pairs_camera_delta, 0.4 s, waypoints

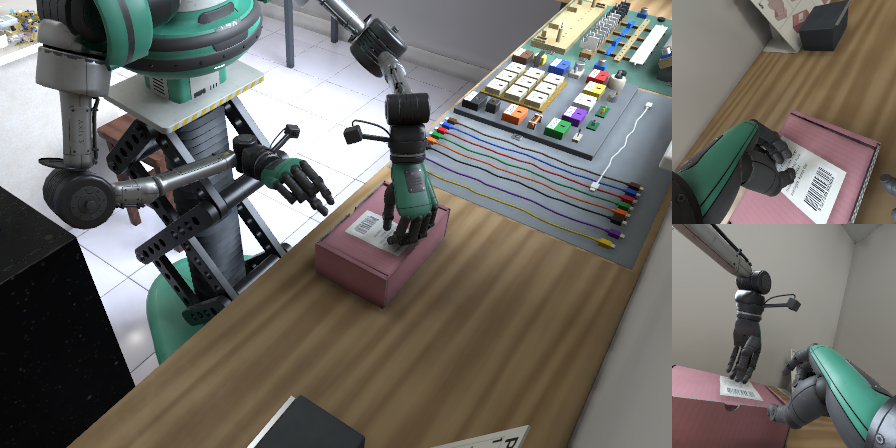R -20 -37 1026, 68 73 -8, 19 -27 -94, 31, tips 15 15 125, 15 79 126, 6 43 74, -10 40 66, -22 40 59. L 100 13 1008, -21 61 76, -36 -78 52, 13, tips 15 -33 124, 21 -61 126, 4 -61 125, -13 -62 122, -28 -63 109. Base. Camera 1535, 2 -74 -67

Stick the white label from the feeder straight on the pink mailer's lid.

R: position x=-25 y=+22 z=-34 rotation rx=-6.6 ry=-12.0 rz=+0.5 grip=+1 thumb thumb_x=+0 thumb_y=+0 thumb_z=+0 index index_x=+0 index_y=+0 index_z=+0 middle middle_x=+0 middle_y=+0 middle_z=-2 ring ring_x=+0 ring_y=+0 ring_z=+0 little little_x=+0 little_y=+0 little_z=-1 | L: position x=+0 y=+8 z=+11 rotation rx=+1.0 ry=-0.4 rz=+0.7 grip=+14 thumb thumb_x=+0 thumb_y=+0 thumb_z=+0 index index_x=+0 index_y=-5 index_z=+1 middle middle_x=+0 middle_y=-22 middle_z=+6 ring ring_x=+0 ring_y=-5 ring_z=+2 little little_x=+0 little_y=-1 little_z=+0 | base forward=+0 left=+0 turn_left=+0.0
